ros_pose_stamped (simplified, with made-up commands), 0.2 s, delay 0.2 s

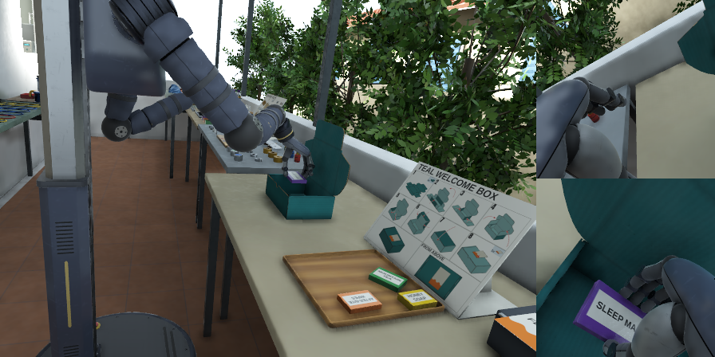R 583 35 908, -1 0 -100, 100 -8 -1, 49, tips 15 16 124, 21 80 126, 4 80 125, -12 78 122, -28 90 109. L 457 292 1002, 43 -13 -89, -90 -8 -42, 96, tips 15 12 123, 21 -101 126, 4 -106 125, -13 -107 121, -28 -104 102. Base. Camera 35 -1048 1234, 37 89 -28, 93 -35 11
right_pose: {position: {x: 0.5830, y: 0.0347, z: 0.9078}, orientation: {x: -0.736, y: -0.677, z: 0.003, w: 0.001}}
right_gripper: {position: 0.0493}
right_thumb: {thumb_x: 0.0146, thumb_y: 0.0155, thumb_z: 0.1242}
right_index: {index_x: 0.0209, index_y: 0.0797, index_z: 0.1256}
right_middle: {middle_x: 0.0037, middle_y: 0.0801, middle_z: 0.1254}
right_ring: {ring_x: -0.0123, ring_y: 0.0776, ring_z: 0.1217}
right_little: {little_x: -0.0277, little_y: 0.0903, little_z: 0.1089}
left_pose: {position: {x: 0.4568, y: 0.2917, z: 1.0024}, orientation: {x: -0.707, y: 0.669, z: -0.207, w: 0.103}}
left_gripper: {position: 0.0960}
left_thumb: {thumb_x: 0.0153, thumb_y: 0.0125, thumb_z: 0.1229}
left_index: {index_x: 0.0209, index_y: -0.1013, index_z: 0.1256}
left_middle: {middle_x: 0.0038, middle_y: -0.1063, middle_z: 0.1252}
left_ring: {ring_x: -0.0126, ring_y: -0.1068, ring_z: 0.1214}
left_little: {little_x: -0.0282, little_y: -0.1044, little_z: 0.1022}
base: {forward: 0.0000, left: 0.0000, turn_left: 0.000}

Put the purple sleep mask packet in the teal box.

right_pose: {position: {x: 0.5858, y: 0.0568, z: 0.9046}, orientation: {x: -0.736, y: -0.677, z: 0.000, w: 0.001}}
right_gripper: {position: 0.0349}
right_thumb: {thumb_x: 0.0147, thumb_y: 0.0325, thumb_z: 0.1212}
right_index: {index_x: 0.0207, index_y: 0.0691, index_z: 0.1246}
right_middle: {middle_x: 0.0038, middle_y: 0.0744, middle_z: 0.1243}
right_ring: {ring_x: -0.0128, ring_y: 0.0765, ring_z: 0.1220}
right_little: {little_x: -0.0276, little_y: 0.0904, little_z: 0.1090}
left_pose: {position: {x: 0.4569, y: 0.2915, z: 1.0023}, orientation: {x: -0.706, y: 0.669, z: -0.207, w: 0.103}}
left_thumb: {thumb_x: 0.0152, thumb_y: 0.0126, thumb_z: 0.1228}
left_index: {index_x: 0.0212, index_y: -0.1056, index_z: 0.1236}
left_middle: {middle_x: 0.0041, middle_y: -0.1067, middle_z: 0.1249}
left_ring: {ring_x: -0.0125, ring_y: -0.1063, ring_z: 0.1211}
left_little: {little_x: -0.0282, little_y: -0.1046, little_z: 0.1023}
base: {forward: 0.0000, left: 0.0001, turn_left: 0.000}
